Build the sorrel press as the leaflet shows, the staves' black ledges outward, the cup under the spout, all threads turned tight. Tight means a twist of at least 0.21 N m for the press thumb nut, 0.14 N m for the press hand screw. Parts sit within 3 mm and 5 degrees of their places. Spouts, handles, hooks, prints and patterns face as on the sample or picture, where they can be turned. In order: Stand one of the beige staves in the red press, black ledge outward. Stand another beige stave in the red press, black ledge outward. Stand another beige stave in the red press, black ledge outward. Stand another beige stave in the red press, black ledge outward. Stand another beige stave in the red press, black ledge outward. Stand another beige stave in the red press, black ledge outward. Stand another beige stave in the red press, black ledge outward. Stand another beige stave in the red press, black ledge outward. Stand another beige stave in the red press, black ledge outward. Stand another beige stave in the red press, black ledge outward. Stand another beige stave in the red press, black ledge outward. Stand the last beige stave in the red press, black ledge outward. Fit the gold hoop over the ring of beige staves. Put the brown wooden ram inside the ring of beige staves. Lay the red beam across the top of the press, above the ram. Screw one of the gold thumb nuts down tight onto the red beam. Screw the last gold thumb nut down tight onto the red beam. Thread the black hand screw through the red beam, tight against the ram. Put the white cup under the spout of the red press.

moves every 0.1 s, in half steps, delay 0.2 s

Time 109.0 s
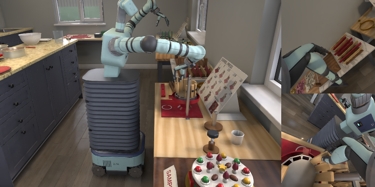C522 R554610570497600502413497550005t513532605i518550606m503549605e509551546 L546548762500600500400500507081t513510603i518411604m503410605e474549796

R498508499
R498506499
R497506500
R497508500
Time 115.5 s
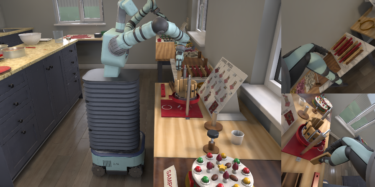C522 R560601601500600501464501407005t512530604i518547605m504548605e523529573 L546548762500600500400500507081t513510603i518411604m503410605e474549796

R480474462499446502500
R482476460499448502500
R482476460500448500500
R485476460500446500500
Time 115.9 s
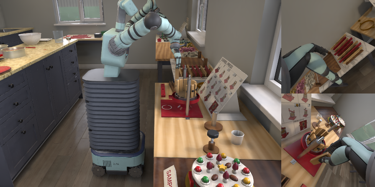C522 R556595593500600500506500400005t512530604i518547605m504548605e512522563 L546548762500600500400500507081t513510603i518411604m503410605e474549796

R487476457500446500500
R489478455500446500500
R490480454500446500500
R493480454498446499500
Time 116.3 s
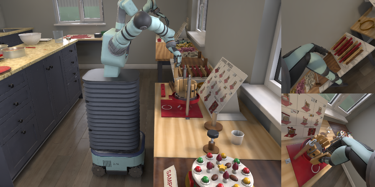C522 R553591584500600500545501411005t512530604i518547605m504548605e497521551 L546548762500600500400500507081t513510603i518411604m503410605e474549796

R494482455498446499500
R496484454500446500500t503514496
R497486452500448500500
R499490456500452500500
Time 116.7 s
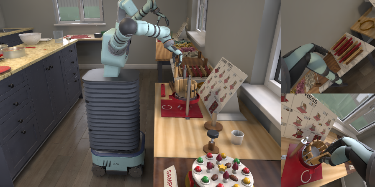C522 R552587574500600500577500437005t512530604i518547605m504548605e479529539 L546548762500600500400500507081t513510603i518411604m503410605e474549796

R500494460500456500500
R499506470500462500500
R497522479500468500500
R498548487500472500500
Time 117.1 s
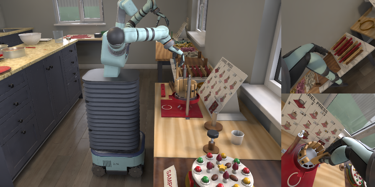C522 R552585565500600500595500469005t513530605i518547605m504548605e465539533 L546548761500600500400500507081t513510603i518411604m503410605e474549796

R498570496500476500500
R497574500500484500500
R497566500
R497548500
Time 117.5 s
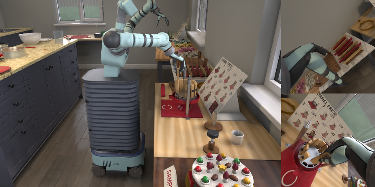C522 R552596562500600500600500491005t513530605i518547605m504548605e462542532 L546548761500600500400500507081t513510603i518411604m503410605e474549796

R496530502
R497512500
R497502500
hold
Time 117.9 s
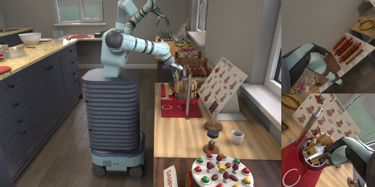C522 R552607562500600500600500494005t513530605i518547605m504548605e464542532 L546548761500600500400500507081t513510603i518411604m503410605e474549796

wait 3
R500496500
Rt501514495
R500496500
hold
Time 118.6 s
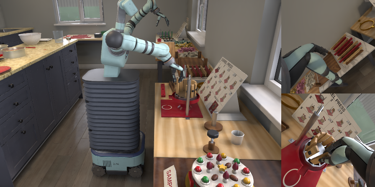C522 R552608562500600500600500493005t513530605i518547605m504548605e465542532 L546548761500600500400500507081t513510603i518411604m503410605e474549796

hold
hold
R497498503
R496500507498498499500
R496502507
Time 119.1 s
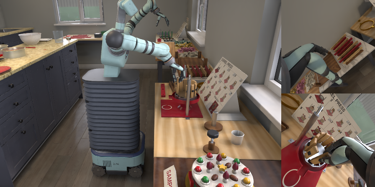C522 R552608562500600500600500493005t513530605i518547605m504548605e465541532 L546548761500600500400500507081t513510603i518411604m503410605e474549796

R498504506497498500500
R499506504
R499506502
R497506500
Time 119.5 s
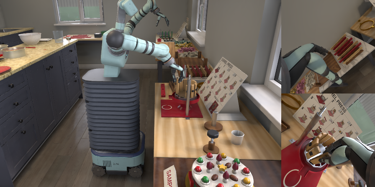C522 R552609563500600499600500495005t513530605i518547605m504548605e466541532 L546548761500600500400500507081t513510603i518411604m503410605e474549796

R496508499
R497508500
R497506500
R498506499
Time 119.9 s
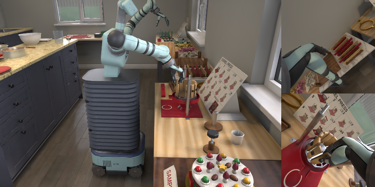C522 R552611564500600498600500495005t513530605i518547605m504548605e467541532 L546548761500600500400500507081t513510603i518411604m503410605e474549796

R498508499
R497508500
R497506500
R499504502
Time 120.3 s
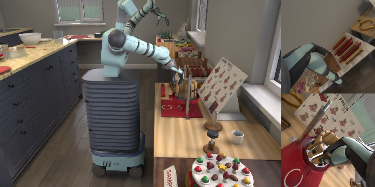C522 R552613564500600498600500495005t513530605i518547605m504548605e468541532 L546548761500600500400500507081t513510603i518411604m503410605e474549796

hold
R498498499
hold
hold
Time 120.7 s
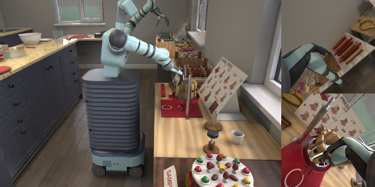C522 R552615564500600498600500495005t513530605i518547605m504548605e469541532 L546548761500600500400500507081t513510603i518411604m503410605e474549796

R497496500t501507498i500496499m500498499
R497494500t500500501i500499500m500499500
R498492499t500499500i500501500m500501500
R498490499t500499500i500502500m500502500
R499482502t500499499i500502500m500503500
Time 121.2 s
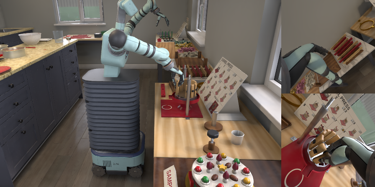C522 R552615564500600498600500495007t513529605i518548606m504548605e468541532 L546548761500600500400500507081t513510603i518411604m503410605e474549796

R497468503t500498500i500503500m500503500
R498444506t500492500i500508500m500508500
R497426519t500490500i500510500m500510500
R496430547500498500500m500508500
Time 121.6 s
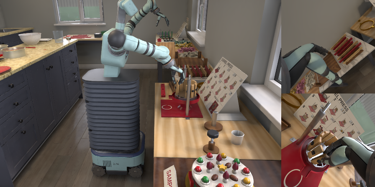C522 R552611564500600498600500495011t512527605i518550606m504551606e467541532 L546548761500600500400500507081t513510603i518411604m503410605e474549796

R498442575500496500500t500496499
R504462599500496500500i499502500
R509484611503496500500
R519502612503494500500
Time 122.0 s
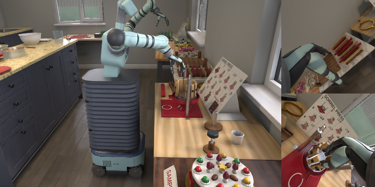C522 R551597573500600498600500496029t512518605i518560606m504561606e468539533 L546548761500600500400500506081t513510603i518411604m503410605e474549796

R527514609
R537524604501494498500
R546534599503494500500
R554542590503494500500
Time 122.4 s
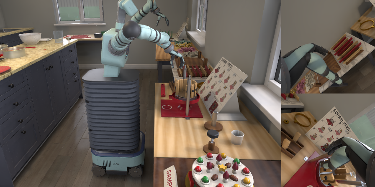C522 R556596598500600499600500499030t512518604i517561606m504561606e489530541 L546548762500600500400500506081t513510603i518411604m503410605e474549796

R559548581501494498500
R557554569
R550558555503498497500
R535560533503498497500
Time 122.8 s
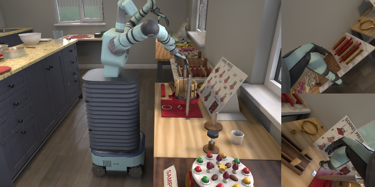C522 R567606618499600499600501504030t512518604i517561606m504561606e512531557 L546548762500600500400500507081t513510603i518411604m503410605e474549796

R517556515501498498500
R506542502
R500526497
R498512496
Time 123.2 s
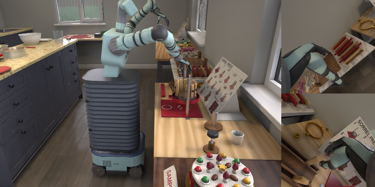C522 R575619627500600500600500505030t512518604i517561606m504561606e524540566 L546548762500600500400500507081t513510603i518411604m503410605e474549796

hold
hold
hold
hold
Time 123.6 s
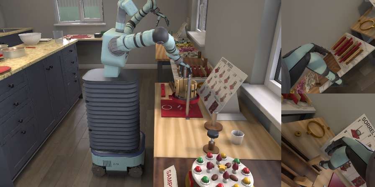C522 R576623627500600500600500505030t512518604i517561606m504561606e525542566 L546548762500600500400500507081t513510603i518411604m503410605e474549796

hold
hold
R498498496
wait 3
R497508500t500505500i500494500m500494500
R497518500
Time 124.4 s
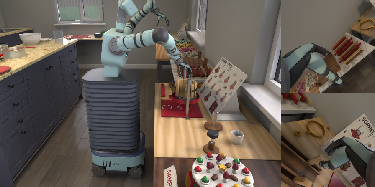C522 R576623627500600500600500505030t512518604i517561606m504561606e525542566 L546548762500600500400500507081t513510603i518411604m503410605e474549796

R497526500500502500500t500505500i500494499m500494499
R497528500t500504500i500493499m500494499
R497522497t500504500i500494500m500495500
R497516497m500496500
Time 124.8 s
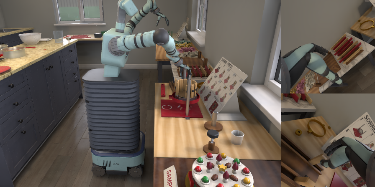C522 R576627627500600500600500505020t512522604i517555605m504555605e526545567 L546548762500600500400500507081t513510603i518411604m503410605e474549796

R497508500t500504500i500496500m500495500
Rt500504500i500494500m500495500
Rt500504500m500495500
Rt500499500i500498500m500495500
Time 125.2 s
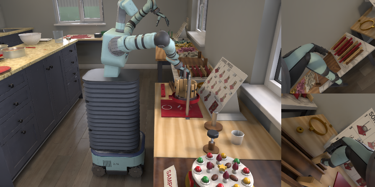C522 R575631627500600500600500504011t512526604i517549605m504550605e527548567 L546548762500600500400500507081t513510603i518411604m503410605e474549796

Rt501505498i500497498m500499499
R497494497t501512496i500494497m500499498
R497478497500502500500t502517495i500492497m500498498
R498456496500504500500t501515495
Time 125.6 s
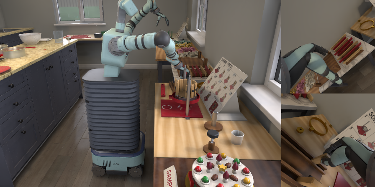C522 R575631628500600500600500504007t513526605i517546606m504546606e527548567 L546548762500600500400500507081t513510603i518411604m503410605e474549796

R489432488500516500500t501513496i499491497m500496498
R480416477500530500500m500495498
R472420468500542500500i499491496
R469434460500552500500
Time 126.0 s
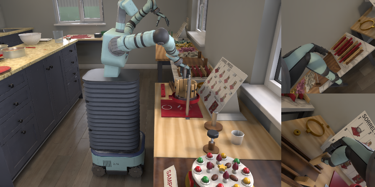C522 R575623626500600500600500499005t513529604i518546606m503547605e525542566 L546548762500600500400500507081t513510603i518411604m503410605e474549796

R469448457500558500500
R469454457499558502500
R470458455499558502500
R470460452499558502500
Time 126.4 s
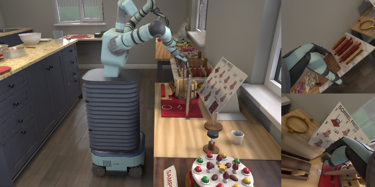C522 R569608619501600501593500463005t512529604i518546605m503547605e520532565 L546548762500600500400500507081t513510603i518411604m503410605e474549796

R470462450499558502500
R471462448499558502500
R472464447500558500500
R475466446500558500500
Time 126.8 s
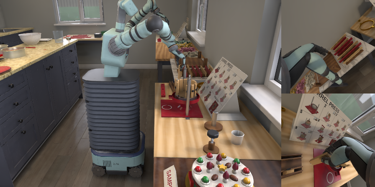C522 R563600609500600501569500428005t512529604i518546605m503547605e516526564 L546548762500600500400500507081t513510603i518411604m503410605e474549796

R478468443499558502500
R479470442499558502500
R481470440497558500500
R482472439497558500500
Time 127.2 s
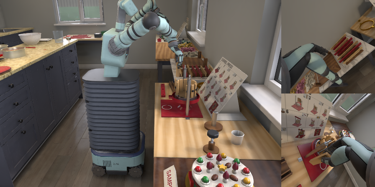C522 R558593597500600501532501405005t512529604i518546605m503547605e511522562 L546548762500600500400500507081t513510603i518411604m503410605e474549796

R485474439500558500500
R489476437500558500500
R492478437499558502500
R493480435499558502500
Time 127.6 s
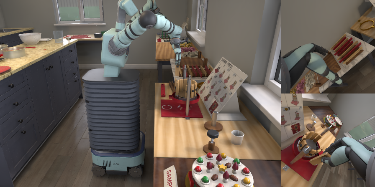C522 R554587585500600501490501401005t512529604i518546605m503547605e506520559 L546548762500600500400500507081t513510603i518411604m503410605e474549796

R496482435497556500500
R497486436498556499500
R500492436498554499500
R500498439500550500500
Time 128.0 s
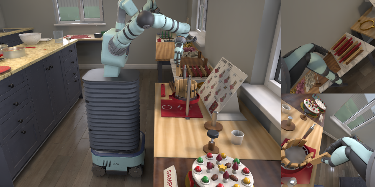C522 R553583571500600500448500414005t512529604i518546605m503547605e504520556 L546548762500600500400500507081t513510603i518411604m503410605e474549796

R501512448500544500500
R500530457497536500500
R500556476497530500500
R498578493500524500500
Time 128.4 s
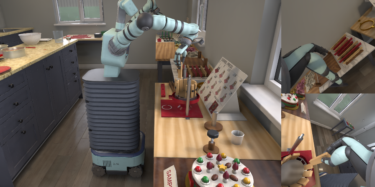C522 R554584558500600501420501440005t512529604i518546605m503547605e504523554 L546548762500600500400500507081t513510603i518411604m503410605e474549796

R498580499
R498570499501504498500
R497552500
R497532500498500499500
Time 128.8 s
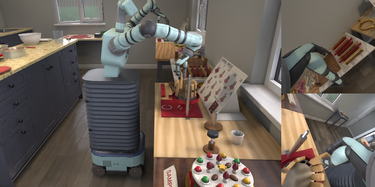C522 R554599555499600500411499455005t512529604i518546605m503547605e508533552 L546548762500600500400500507081t513510603i518411604m503410605e474549796

R497514500
hold
Rt502513496m501495497
R497496500
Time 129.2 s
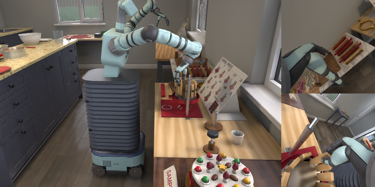C522 R554608555500600499410500456005t512529604i518546605m503547605e509537551 L546548761500600500400500507081t513510603i518411604m503410605e474549796

hold
R494498500502502501500
R490500502503504503500
R489502501503504503500
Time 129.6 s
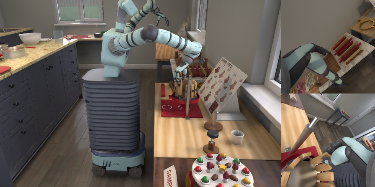C522 R554608555500600499410500456005t513528604i518546605m504547605e509537550 L546548762500600500400500507081t513510603i518411604m503410605e474549796

R492504501503504503500
R494506500
R497508500
R497508500
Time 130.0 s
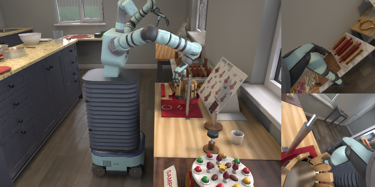C522 R553609555498600502409499458005t513528604i518546605m504547605e509538550 L546548762500600500400500507081t513510603i518411604m503410605e474549796

R497508500
R497508500
R497506500
R497506500
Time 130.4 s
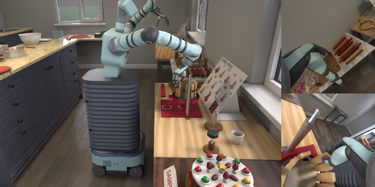C522 R553611556498600502409499459005t513528604i518546605m504547605e509539550 L546548762500600500400500507081t513510603i518411604m503410605e474549796

R498508499
R498508499
R497508500
hold
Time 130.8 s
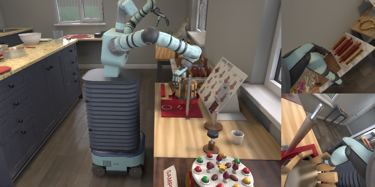C522 R553613556498600502409499459005t513528604i518546605m504547605e510541550 L546548762500600500400500507081t513510603i518411604m503410605e474549796

hold
hold
Rt503513495m500496498
hold
hold
